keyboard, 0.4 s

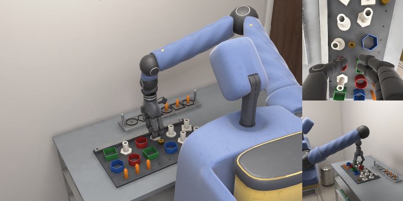R -41 919 1296, 2 100 -1, 49 -2 -87, 27, tips 0 -26 176, 15 24 178, -15 23 178. Base. Camera 1822, -3 50 87, 100 6 0

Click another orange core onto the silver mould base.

> a19 s94 i1 j1 x1
